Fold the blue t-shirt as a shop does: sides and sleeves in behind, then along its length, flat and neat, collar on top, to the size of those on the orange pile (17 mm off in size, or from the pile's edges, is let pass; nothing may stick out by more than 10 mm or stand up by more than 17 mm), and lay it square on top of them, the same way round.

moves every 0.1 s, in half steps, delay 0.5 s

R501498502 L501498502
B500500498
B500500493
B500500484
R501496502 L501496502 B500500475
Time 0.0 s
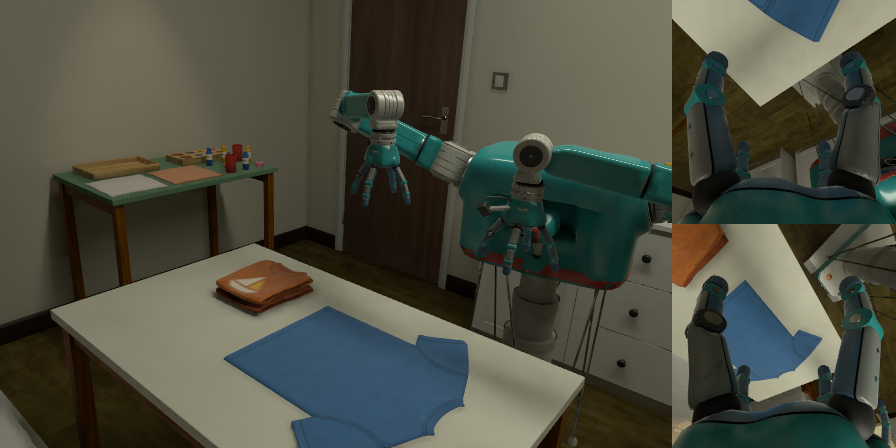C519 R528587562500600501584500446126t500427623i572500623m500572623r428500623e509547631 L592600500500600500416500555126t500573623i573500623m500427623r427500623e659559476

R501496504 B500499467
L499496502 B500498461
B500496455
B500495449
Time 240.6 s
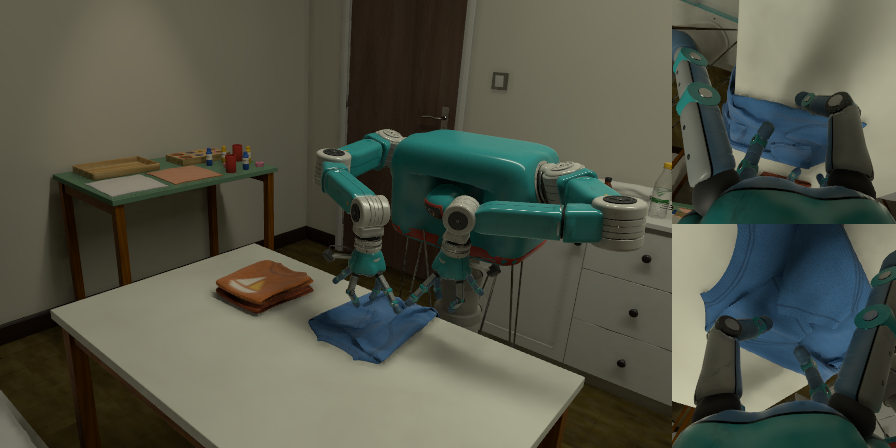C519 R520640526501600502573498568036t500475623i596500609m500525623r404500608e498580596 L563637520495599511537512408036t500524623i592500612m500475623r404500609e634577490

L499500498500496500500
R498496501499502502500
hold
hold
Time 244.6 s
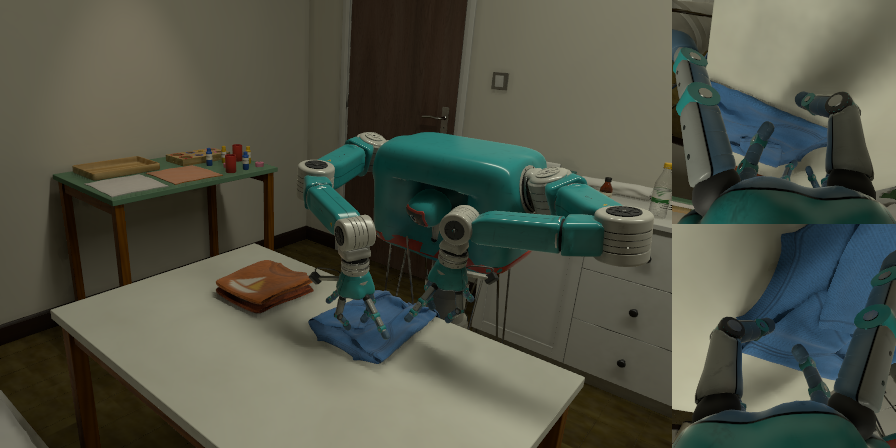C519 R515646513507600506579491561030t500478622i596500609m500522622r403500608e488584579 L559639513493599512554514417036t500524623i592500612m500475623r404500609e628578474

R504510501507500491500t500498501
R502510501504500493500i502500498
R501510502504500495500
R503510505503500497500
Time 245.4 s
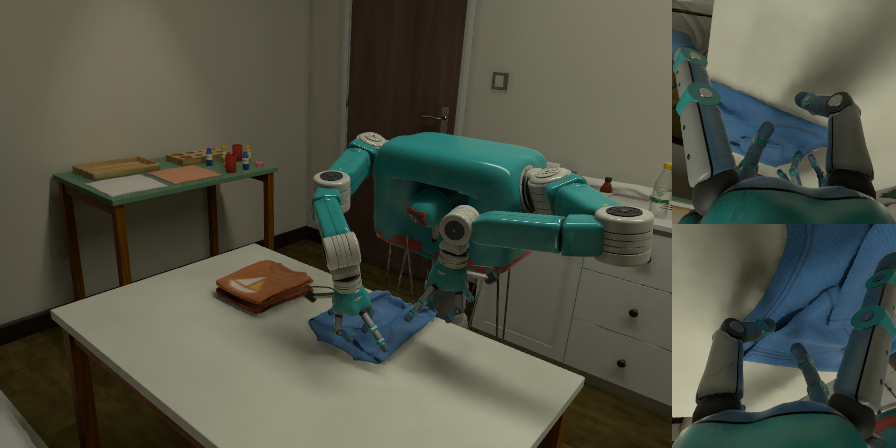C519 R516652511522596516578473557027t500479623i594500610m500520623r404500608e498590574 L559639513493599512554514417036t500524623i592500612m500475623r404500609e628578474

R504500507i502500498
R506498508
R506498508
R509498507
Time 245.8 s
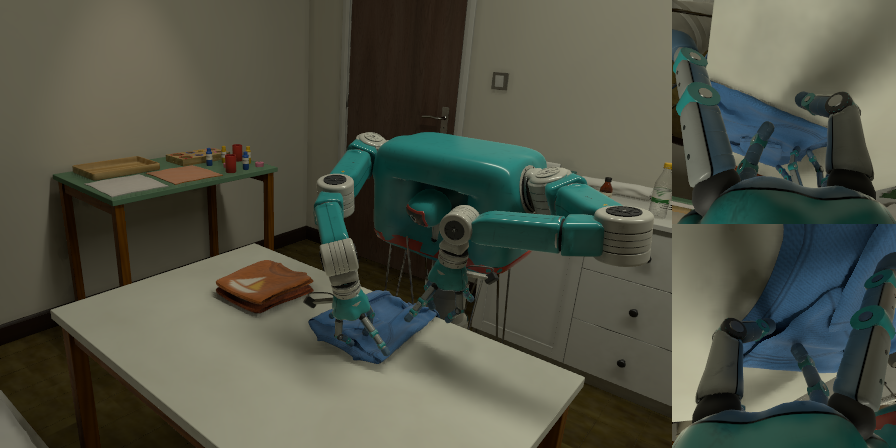C519 R517655512526595519576468556027t500479623i594500610m500520623r404500608e501592574 L559639513493599512554514417036t500524623i592500612m500475623r404500609e628578474

R510496507
R508496508
R507498510
R511498511
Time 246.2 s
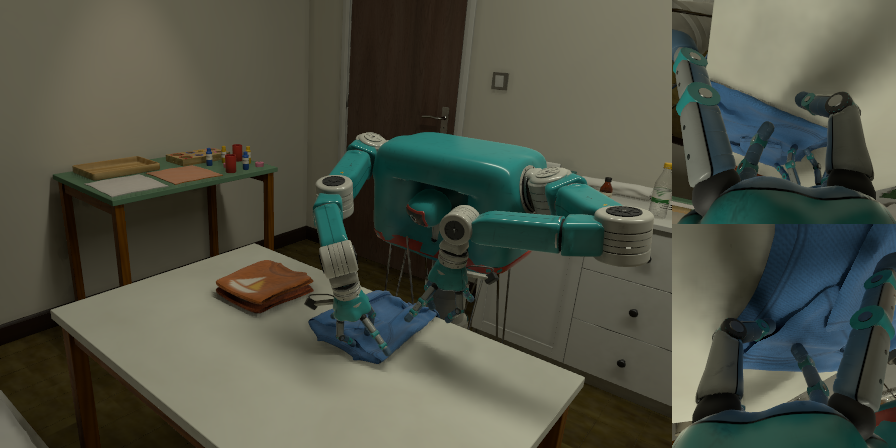C519 R518655513528594520576466556027t500479623i594500611m500520623r404500608e500593574 L559639513493599512554514417036t500524623i592500612m500475623r404500609e628578474

R511498511
R510498509
R507498506
R503496503
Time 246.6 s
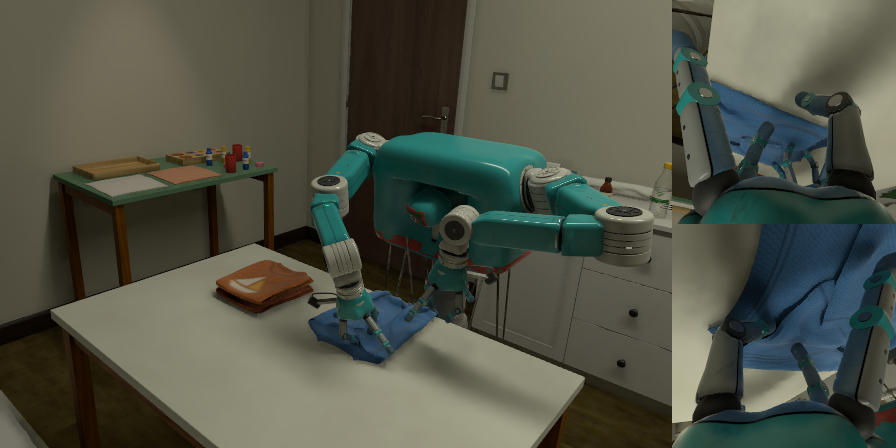C519 R520655515527594520576466556027t500479623i594500611m500520623r404500608e497594575 L559639513493599512554514417036t500524623i592500612m500475623r404500609e628578474

hold
hold
R500498500501500498500t500504500m500496500
Rt500505500m500495500
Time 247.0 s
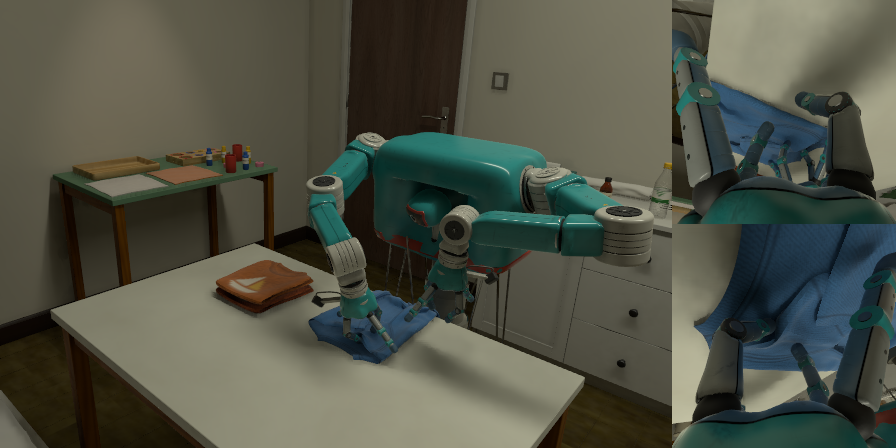C519 R522655516527594520576466556027t500479623i594500611m500520623r404500608e494594577 L559639513493599512554514417036t500524623i592500612m500475623r404500609e628578474

R500500500t500505500
R498500499t500505500m500495500
Rt500505500m500495500
R500498500t500505500m500495500
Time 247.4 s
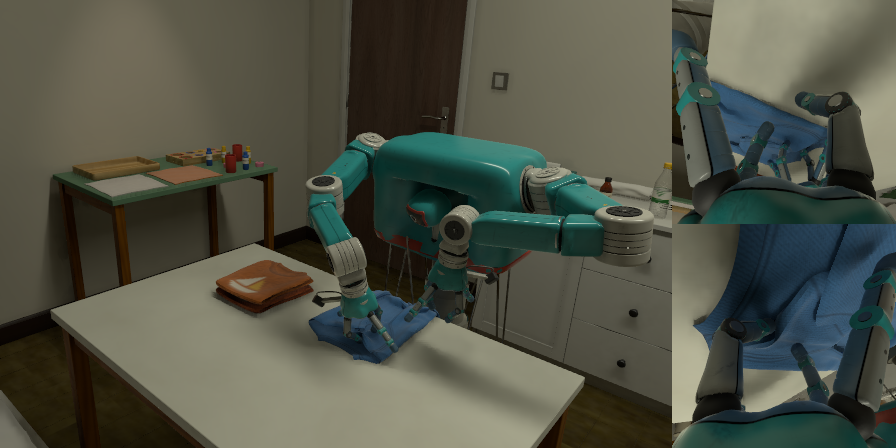C519 R522655517527594520576466556027t500479623i594500611m500520623r404500608e494594577 L559639513493599512554514417036t500524623i592500612m500475623r404500609e628578474

R500500500t500505500m500495500
R498500499t500505500m500495500
R498500499t500505500m500495500
Rt500505500m500494500
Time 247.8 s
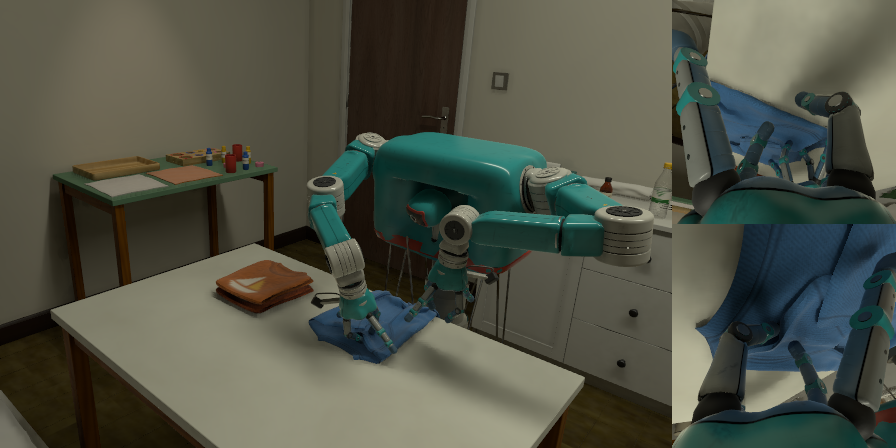C519 R521656516528594520576465556016t500485623i594500611m500515623r404500608e495595577 L559639513493599512554514417036t500524623i592500612m500475623r404500609e628578474

Rt500505500m500494500
R500498500t500506499m500492501
Rt500507499m500491500
Rt500506498m500489498
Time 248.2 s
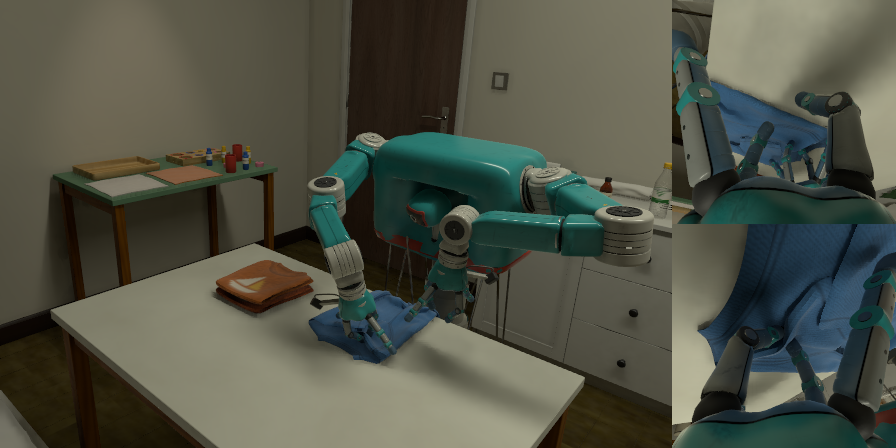C519 R521656516528594520576465556005t500491623i594500611m500510624r404500608e495595576 L559639513493599512554514417036t500524623i592500612m500475623r404500609e628578474

Rt500508496i502500499m500485494r502500502
Rt500512493i499500501m500478490r505500504
Rt500514492i496500503m500476488 L502498501
Ri495500504r505500504
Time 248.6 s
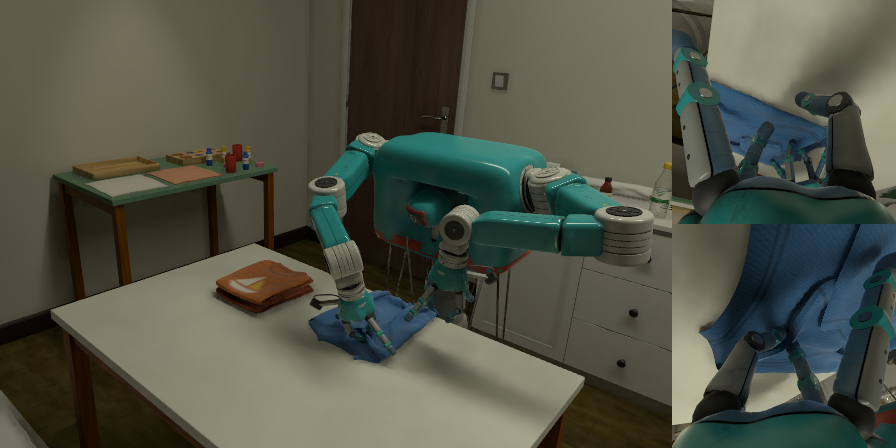C519 R521657516528594520576465556001t500494625i594500611m500508627r404500608e496595576 L559639513493599512554514417036t500524623i592500612m500475623r404500609e628578474

Ri495500504r505500504
Rt500515491i495500504r505500504
R499496502i494500504r506500504
R499490502r506500504
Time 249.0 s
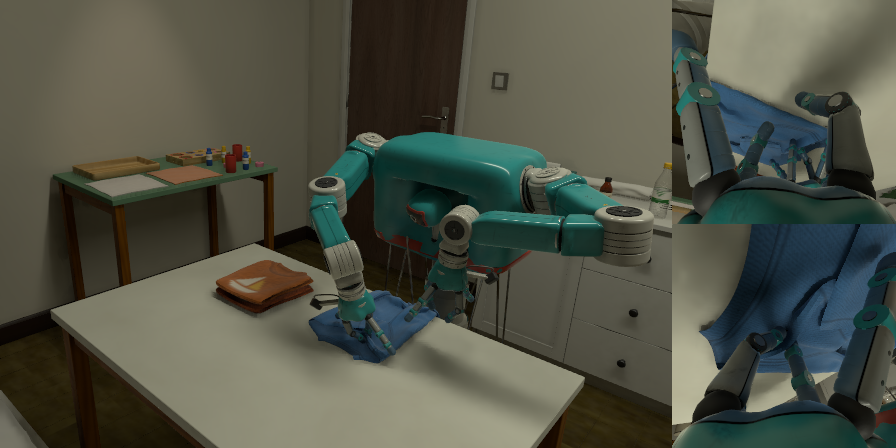C519 R521657516528594520576465556000t500494625i594500611m500507628r406500611e496595576 L559639513493599512554514417036t500524623i592500612m500475623r404500609e628578474

R499486502499500502500r506500504
R499484504i497500502r506500503
R496486505499500502500i496500502r505500503
R496488505
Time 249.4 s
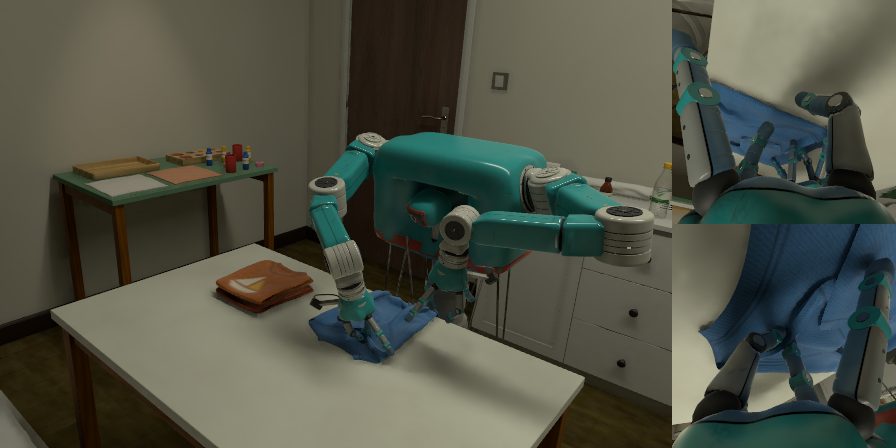C519 R521656516528594520576465556000t500493626i588500615m500505627r412500615e496595576 L559639513493599512554514417036t500524623i592500612m500475623r404500609e628578474

R497490503499502502500r504500502
R497494503i497500501r502500501
R496496505i497500502
R494498507i496500502r501500500e491494504
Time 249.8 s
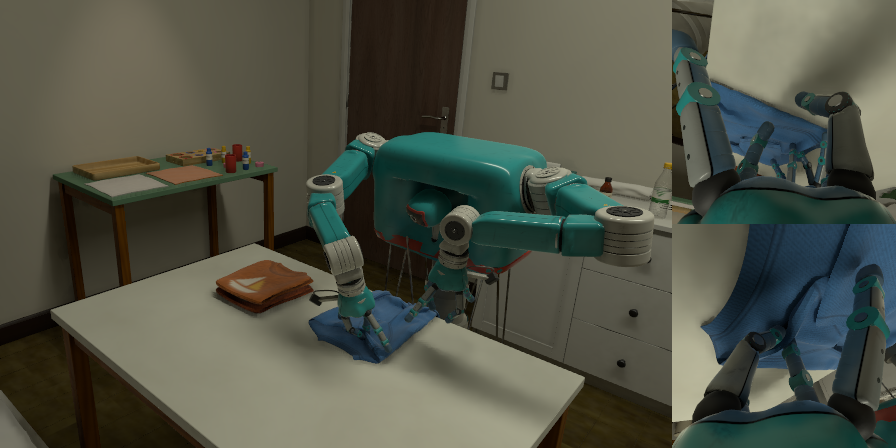C519 R520654516527594520576466556000t500493626i583500618m500505627r419500619e494594577 L559639513493599512554514417036t500524623i592500612m500475623r404500609e628578474

R492498508
R492496508499498502500i499500500r502500500
R493498509i499500500r502500501
R491498510
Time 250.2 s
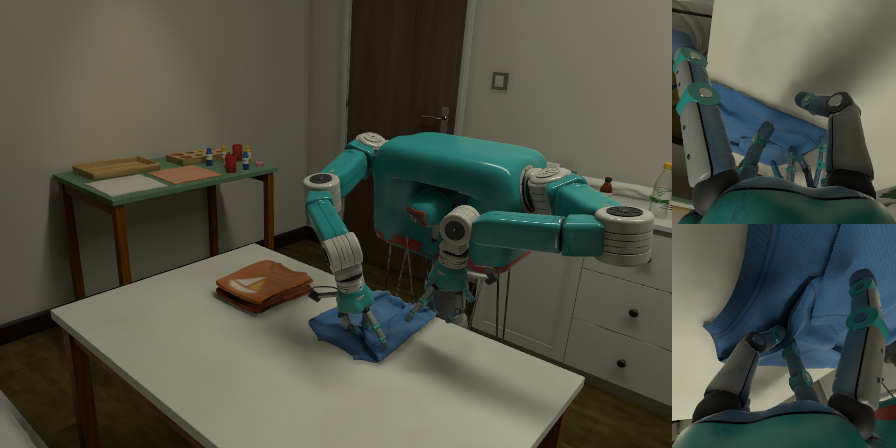C519 R519653517526595519577467555000t500493626i580500620m500505627r422500621e492593577 L559639513493599512554514417036t500524623i592500612m500475623r404500609e628578474

R489498509
R489496509
R489496511498500501500
R489496511
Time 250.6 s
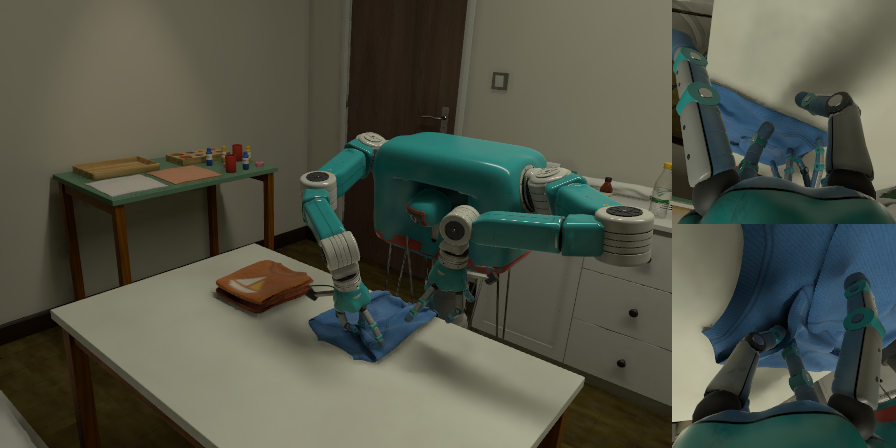C519 R517653518525595519577468556000t500493626i576500622m500505627r424500621e490592579 L559639513493599512554514417036t500524623i592500612m500475623r404500609e628577474

R491498510
hold
hold
hold
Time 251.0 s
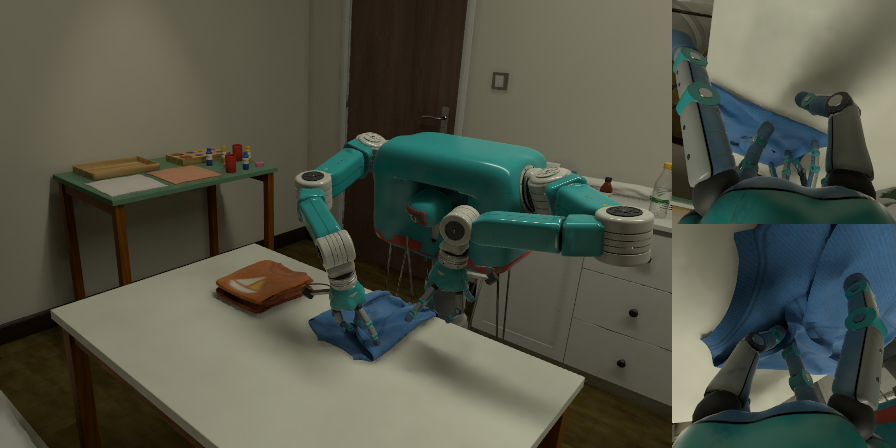C519 R515653520525595519577468556000t500493626i575500622m500505627r425500622e487592580 L559639513493599512554514417036t500524623i592500612m500475623r404500609e628578474

hold
R502498501
R504498499
R505500497
R505500497
R507500496
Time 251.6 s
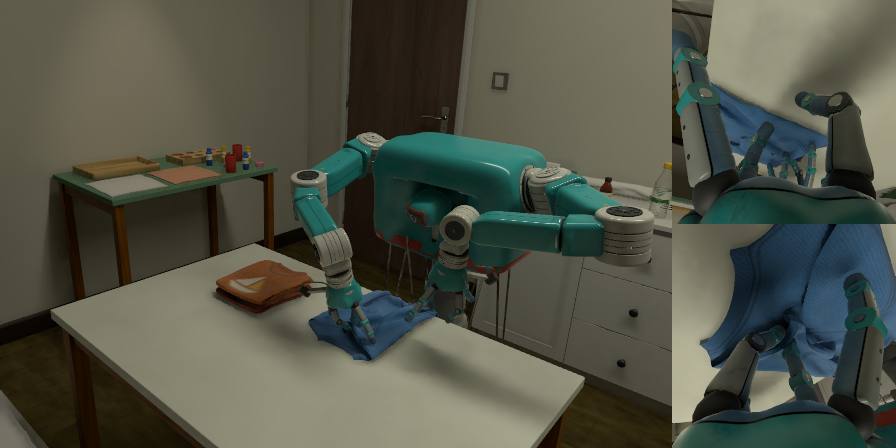C519 R513653521525595518577469556000t500493626i575500622m500505627r425500622e484592582 L559639513493599512554514417036t500524623i592500612m500475623r404500609e628578474

R507500496
R507500496
R507500498
R509500498
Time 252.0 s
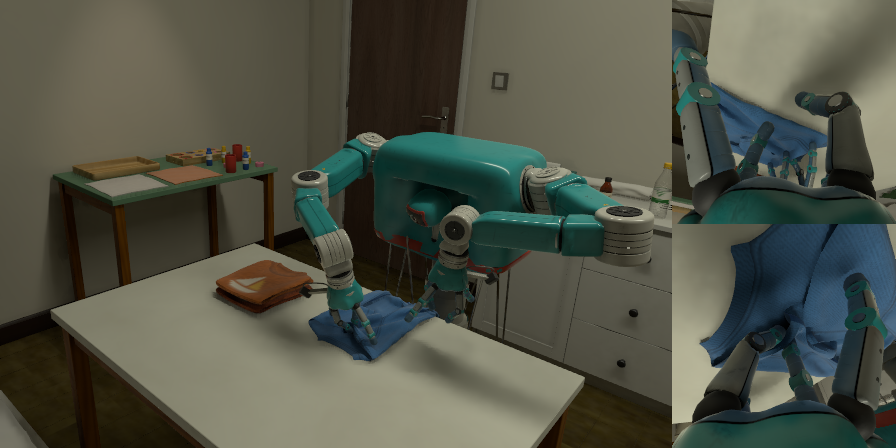C519 R514653521525595518577469556000t500493626i575500622m500505627r425500622e484592582 L559639513493599512554514417036t500524623i592500612m500475623r404500609e628578474

R507502498
R505500497
R504500499
hold
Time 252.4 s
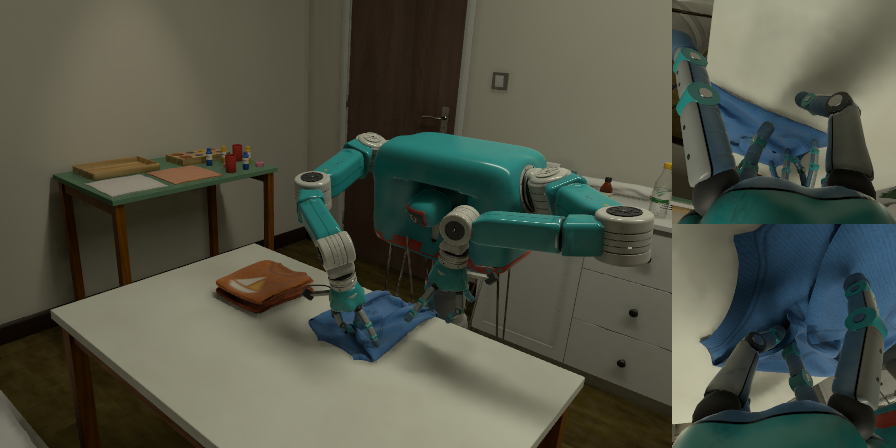C519 R515654520525595519577469556000t500493626i575500622m500505627r425500622e486593581 L559639513493599512554514417036t500524623i592500612m500475623r404500609e628578474

hold
R502496501
hold
Rr499500500
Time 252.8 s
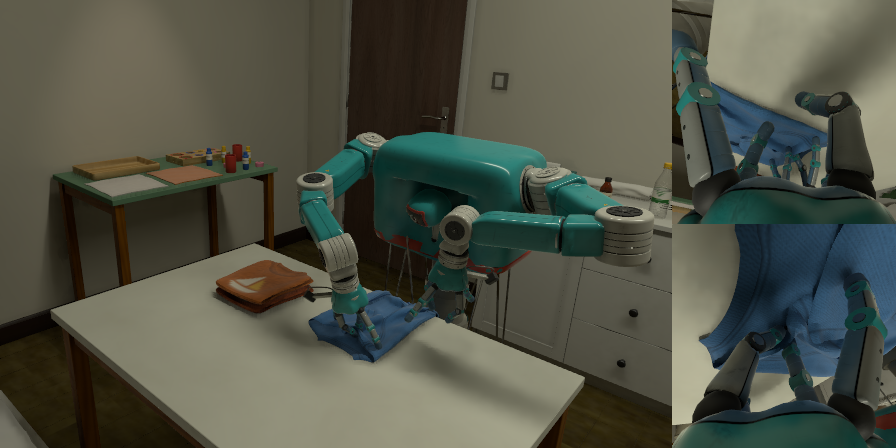C519 R516655519525595519577469556000t500493626i575500622m500505627r425500622e488593580 L559639513493599512554514417036t500524623i592500612m500475623r404500609e628578474

Rt500508494i505500497m500487493r494500497
Rt500495497i514500492m500503497r486500492
Rt500487498i515500491m500514497r485500491
Rt500487498i512500492m500518497r487500492
Rt500489499i509500494m500521496r491500493
Rt500495500i506500495m500511499r495500495
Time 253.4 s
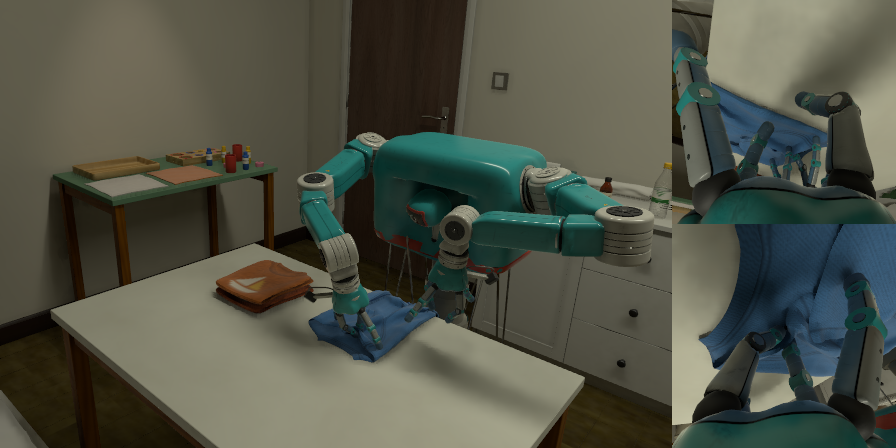C519 R517655519525595519577469556000t500493626i575500622m500505627r425500622e488593580 L559639513493599512554514417036t500524623i592500612m500475623r404500609e628578474

Rt500499500i505500496m500504499
Rr498500498
R500498500m500499500r498500498
R498498499i502500498r498500498
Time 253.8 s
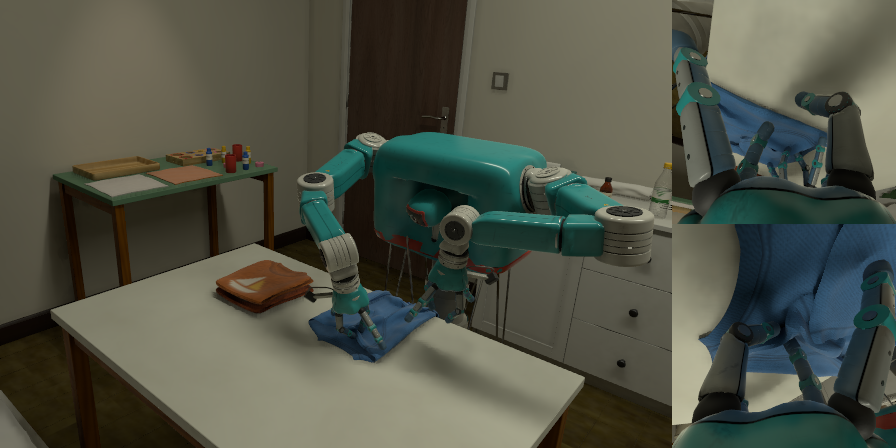C519 R517655519525595519577469556016t500482623i589500614m500512624r410500614e488593580 L559639513493599512554514417036t500524623i592500612m500475623r404500609e628578474

hold
R500496500
R497494497498504501500
R495488496497508503500i502500498
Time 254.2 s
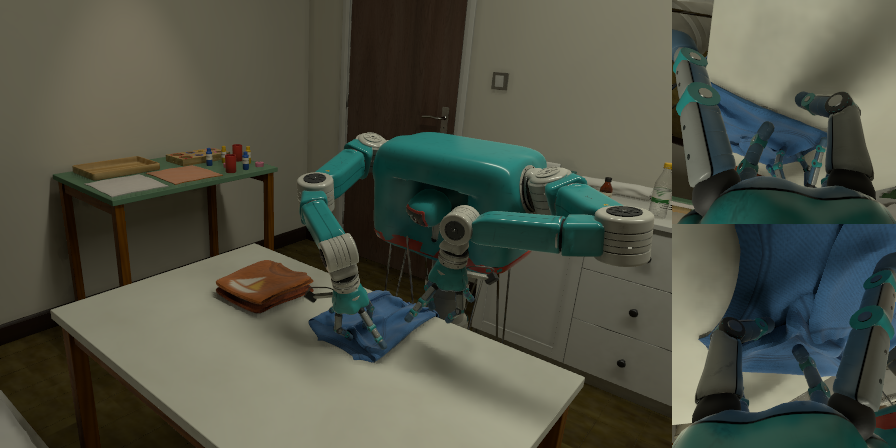C519 R517655519525595519577469556031t500478623i594500611m500522623r408500612e488593580 L559639513493599512554514417036t500524623i592500612m500475623r404500609e628578474

R493482496496510505500
R491478495496510505500
R490478497496508505500i502500498
R491478502496510505500i504500496
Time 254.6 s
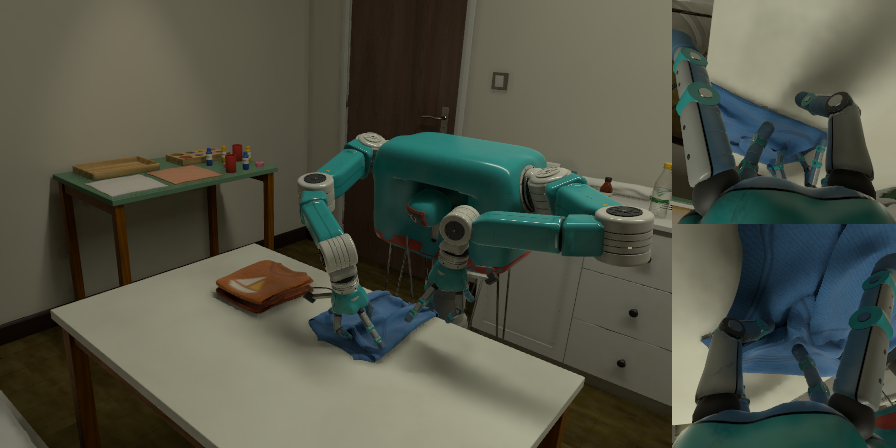C519 R516655519525595519577469556030t500478623i593500611m500522623r410500614e488593580 L559639513493599512554514417036t500524623i592500612m500475623r404500609e628578474

R494474507496518507500
R496472513496524507500e469474516
R498472520495526509500e466474519
R500472523497526510500
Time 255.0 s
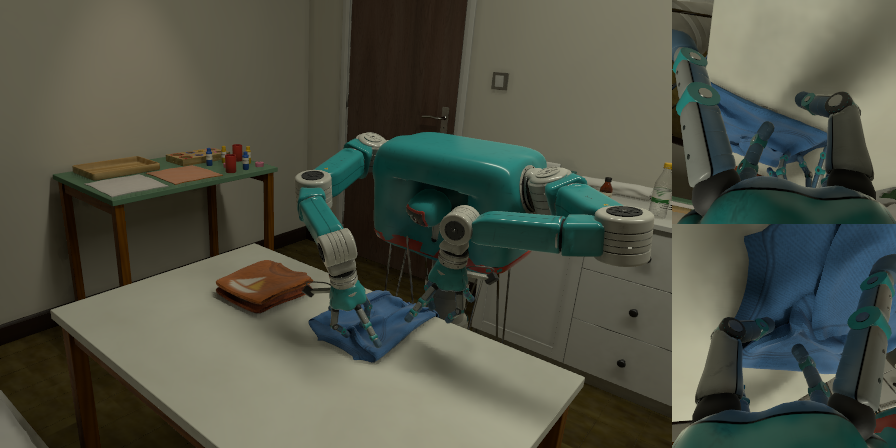C519 R514652517523596515581473551030t500478623i592500612m500522623r410500614e486591580 L559639513493599512554514417036t500524623i592500612m500475623r404500609e628578474

R499470525498528508500
R501472525498528508500
R505480526497526510500
R508486523497528510500
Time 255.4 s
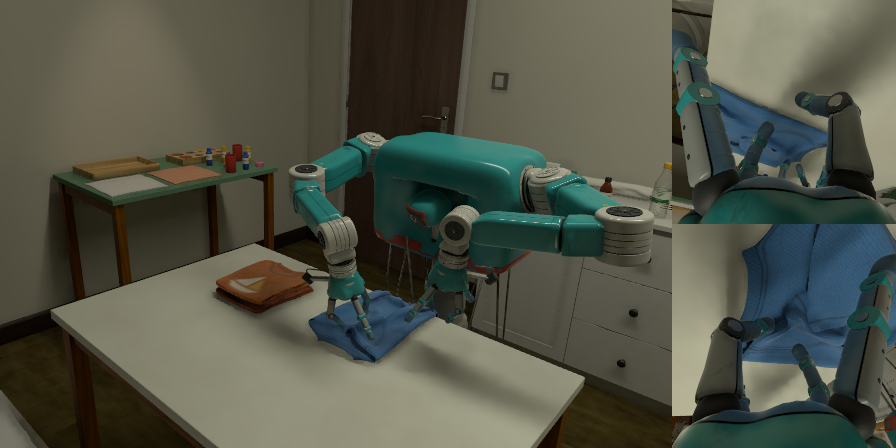C519 R513647518519598509589479541030t500478623i592500612m500522623r410500614e481587583 L559639513493599512554514417036t500524623i592500612m500475623r404500609e628578474

R509492519498530508500
R510496517500532506500
R512498518501534504500
R514498516501534504500e497490503
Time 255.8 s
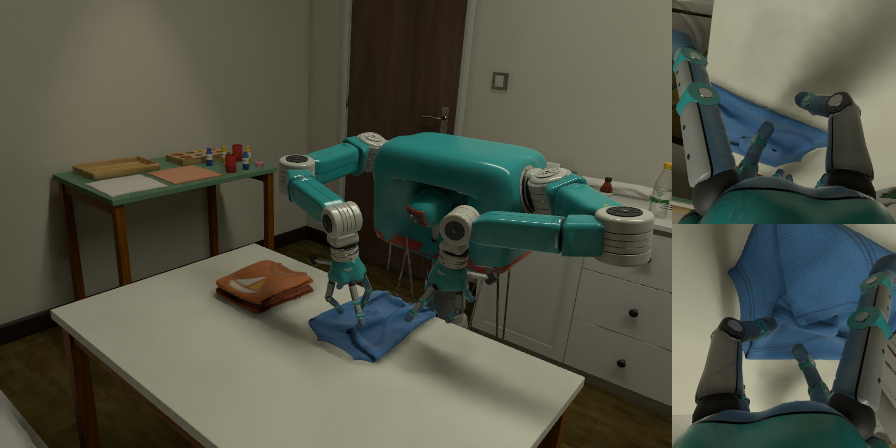C519 R512641523513599504597486522030t500478623i592500612m500522623r410500614e475583588 L559639513493599512554514417036t500524623i592500612m500475623r404500609e628578474

R516498517501534504500e500488500
R517496515501534504500
R517498515501534504500
R517500515501530504500
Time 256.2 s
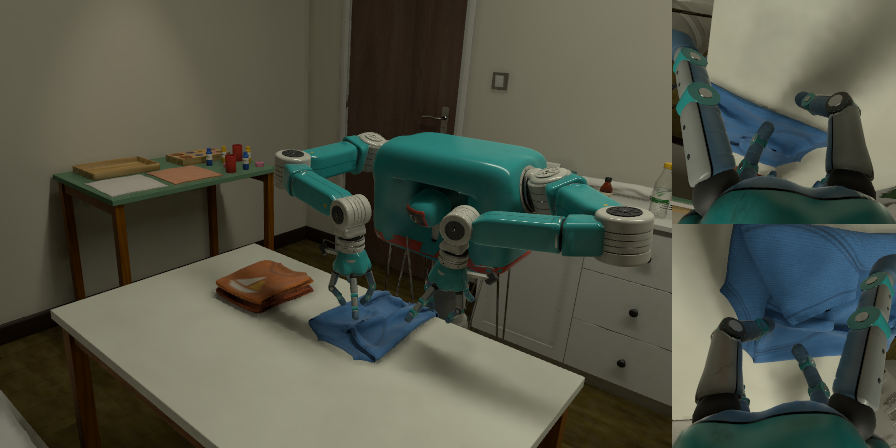C519 R513640527507600500600493500030t500478623i592500612m500522623r410500614e472580590 L559639513493599512554514417036t500524623i592500612m500475623r404500609e628578474

R512500510501520504500
hold
hold
hold
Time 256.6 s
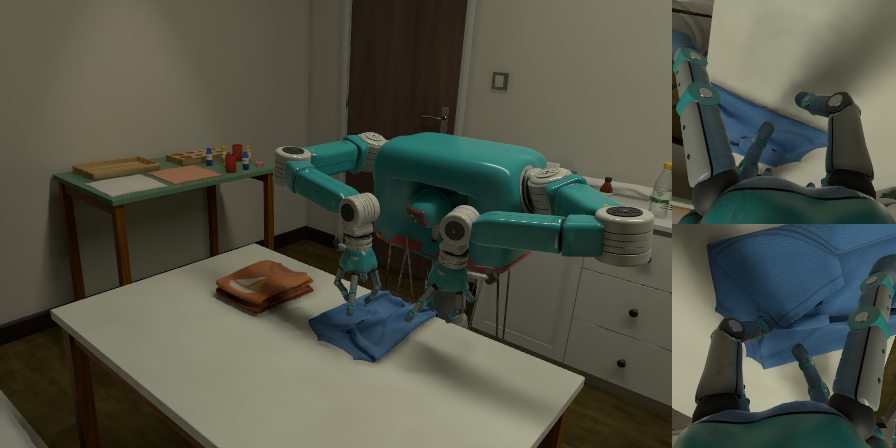C519 R516640531503600499596497473030t500478623i592500612m500522623r410500614e472578590 L559639513493599512554514417036t500524623i592500612m500475623r404500609e628578474

R502506501501498498500t500501500m500499500r494500495
R504514501499498496500t500505498i503500497m500494498r495500496
R504518501t500503500i504500496m500498500r494500495
R504518499497498497500t500502499m500498499
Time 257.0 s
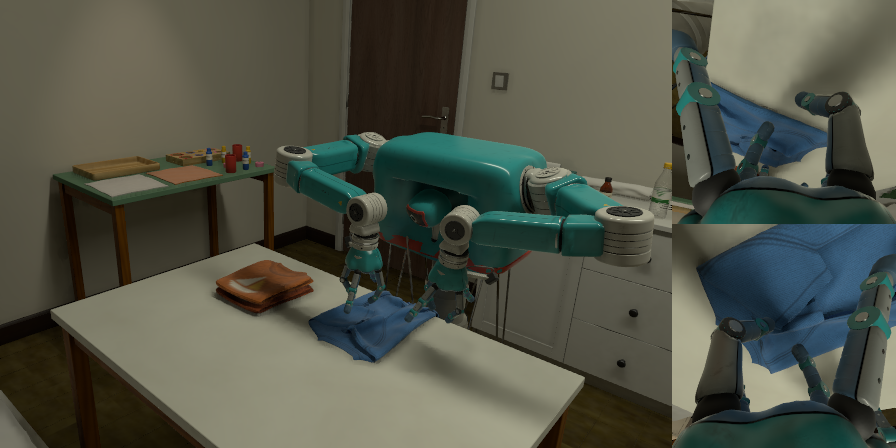C519 R519640532500600500591500459030t500478623i592500612m500522623r410500614e473578589 L559639513493599512554514417036t500524623i592500612m500475623r404500609e628578474

R504516499497498497500t500504499i503500498m500494498r500500499
R502516501499498496500t500499500i504500496m500500501r499500499
R502516501499498496500t500503499i503500498m500496499r501500500
R504514501t500499502i503500497m500502502r498500499
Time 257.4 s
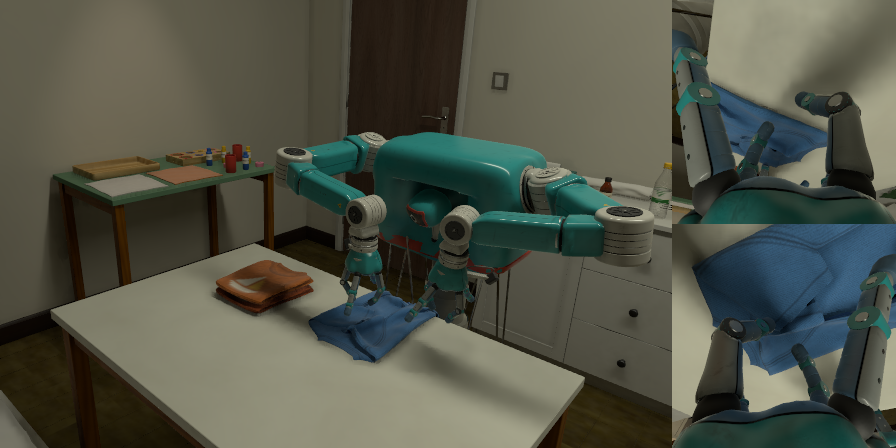C519 R519642532502600500592498460028t500479623i592500612m500520623r407500612e473579589 L559639513492599512554514417036t500524623i592500612m500475623r404500609e628578474

R503512503499500498500t500501500i501500499m500498499r499500500
R502512501499500498500t500499501i501500499m500502501
R500512500
R502512501
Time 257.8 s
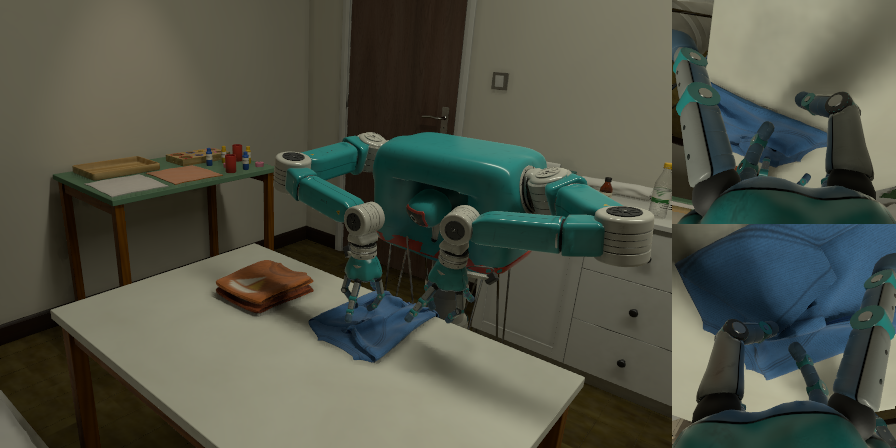C519 R519647532504600498592495461019t500483622i594500611m500516621r405500610e472583590 L559639513493599512554514417036t500524623i592500612m500475623r404500609e628578474

R502510501m500501501r498500498
R502510501r498500498
R499510502
R499510502
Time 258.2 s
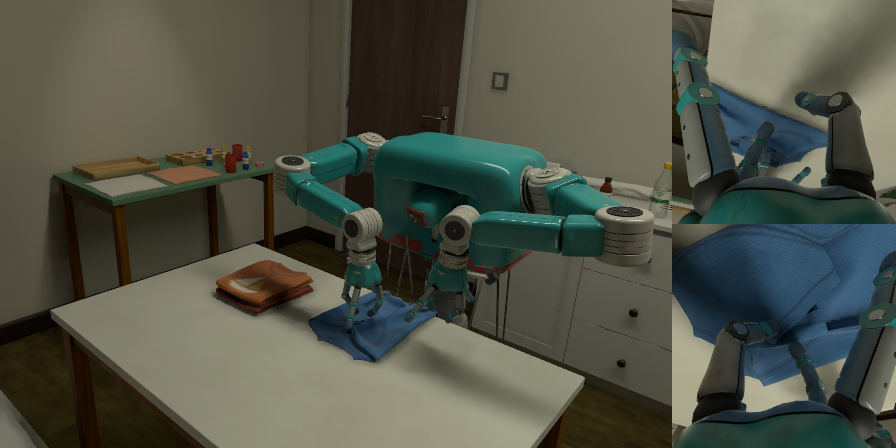C519 R520650532507600498592493461019t500483622i596500609m500516622r404500608e472585590 L559639513493599512554514417036t500524623i592500612m500475623r404500609e628578474

R502508501
R502508501
hold
hold
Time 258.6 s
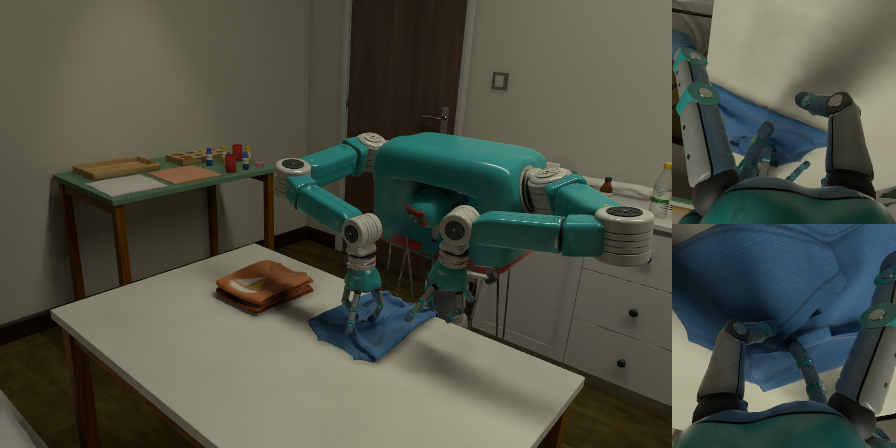C519 R520653532506600498592493461022t500482623i596500609m500518623r405500610e472587590 L559639513493599512554514417036t500524623i592500612m500475623r404500609e628578474

hold
Rt500504500m500495500
R499496502
Rt500504500m500495500
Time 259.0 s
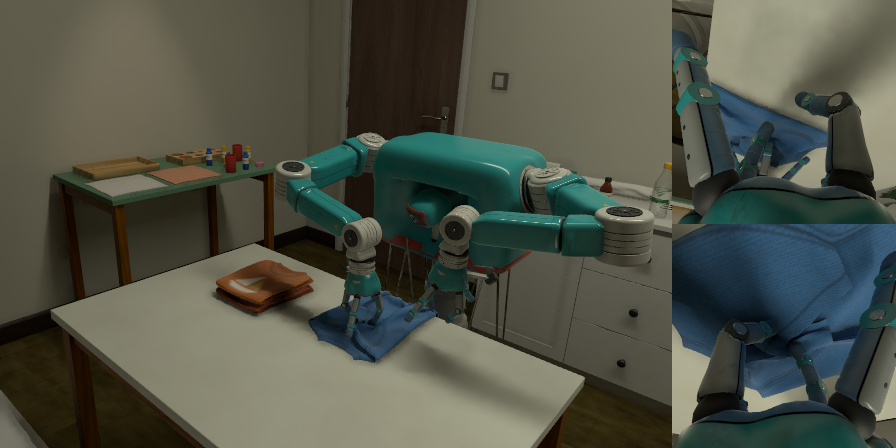C519 R520656532507600498592493461022t500482623i596500609m500518623r406500610e472589590 L559639513493599512554514417036t500524623i592500612m500475623r404500609e628578474

R498496501t500504500m500494500
R497496503t500504500m500494500
Rt500504500m500494499
R499498502t500505500m500494499
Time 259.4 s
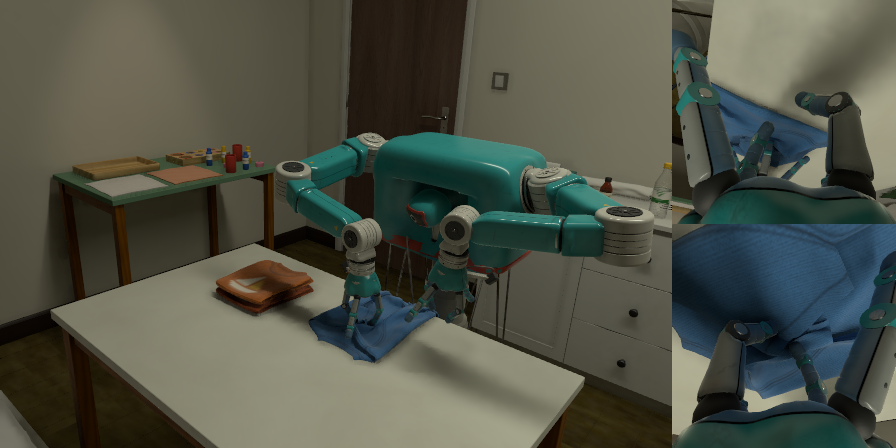C519 R520656532507600498592493461019t500484623i596500609m500516623r406500610e472589590 L559639513493599512554514417036t500524623i592500612m500475623r404500609e628578474

R498498501t500505500m500494499
Rt500505500m500495500
R499496502t500505500m500493502
Rt500507499m500492501
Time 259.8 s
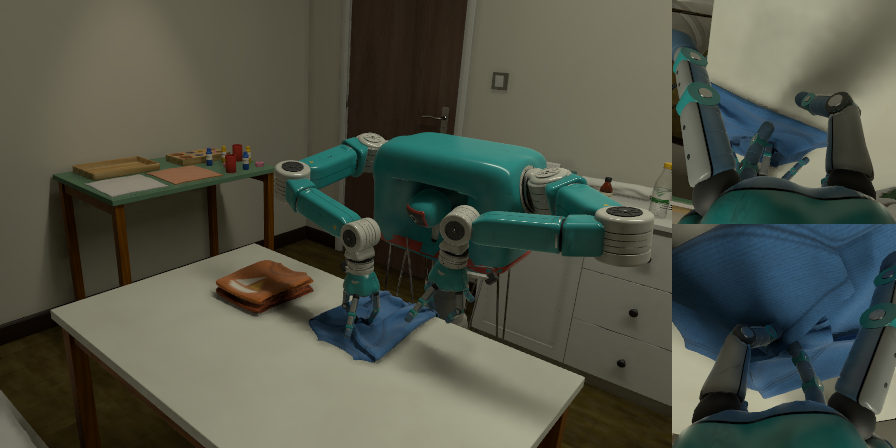C519 R519656532507600498592493461008t500489623i596500609m500510624r406500610e472589591 L559639513493599512554514417036t500524623i592500612m500475623r404500609e628578474

Rt500508499m500491499
hold
Rt500508496i499500501m500486494r499500499
Rt500512493i496500503m500479490r501500501
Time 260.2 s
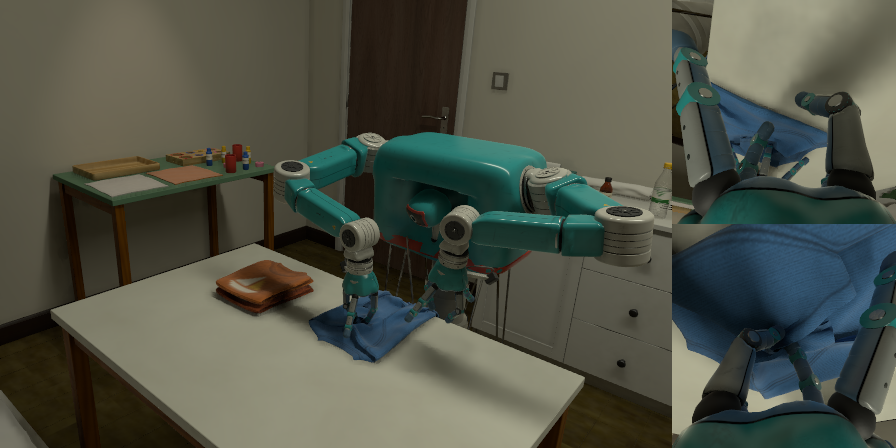C519 R519656532507600498592493461002t500492624i596500609m500507625r406500610e472589591 L559639513493599512554514417036t500524623i592500612m500475623r404500609e628578474

Rt500514491i495500504m500475487r504500504
Ri495500504r506500505
Ri495500504r506500505
Ri495500504r505500504
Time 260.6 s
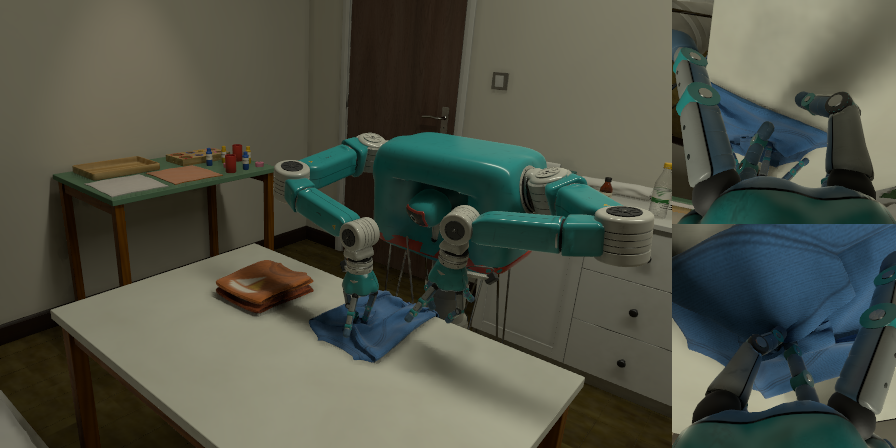C519 R519655532507600498592493461000t500494626i596500609m500507628r406500610e472588591 L559639513493599512554514417036t500524623i592500612m500475623r404500609e628578474

Ri494500504r504500503
Ri494500504
Ri494500504r502500501
Ri494500503
R499494502i494500503
